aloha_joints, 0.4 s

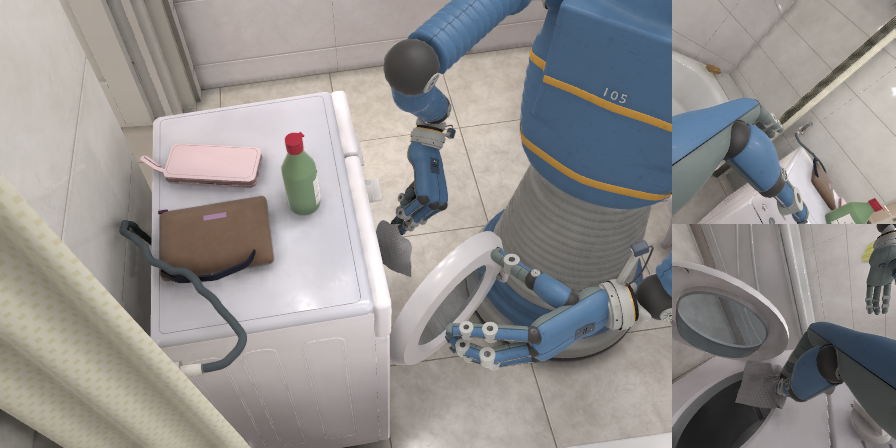R joints 98 5 -14 135 -27 94 -57, 465 -351 725, 57 -32 -75, 54 84 5, 0, tips 26 63 199, 30 89 202, 11 72 101, -19 70 90. L joints 126 7 10 105 -56 59 95, 747 -12 1106, 5 -99 -16, -100 -5 2, 154, tips 26 17 196, 37 -167 199, 7 -168 200, -22 -169 194. Torso joints 264. Camera 1341 168 2214, -43 -37 -82, -57 82 -7
[2.193, 0.131, 0.183, 1.824, -0.969, 1.025, 1.663, 1.00, 0.026, 0.017, 0.196, 0.037, -0.167, 0.199, 0.007, -0.168, 0.200, -0.022, -0.169, 0.194, 1.714, 0.080, -0.253, 2.348, -0.479, 1.632, -0.990, 0.00, 0.026, 0.063, 0.199, 0.030, 0.089, 0.202, 0.011, 0.072, 0.101, -0.019, 0.070, 0.090, 0.264]

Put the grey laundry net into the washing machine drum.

[2.191, 0.130, 0.183, 1.823, -0.967, 1.025, 1.661, 1.00, 0.026, 0.017, 0.196, 0.037, -0.167, 0.199, 0.007, -0.168, 0.200, -0.022, -0.169, 0.194, 1.711, 0.082, -0.250, 2.344, -0.478, 1.632, -0.992, 0.00, 0.028, 0.085, 0.192, 0.034, 0.065, 0.194, 0.011, 0.072, 0.101, -0.019, 0.069, 0.089, 0.225]
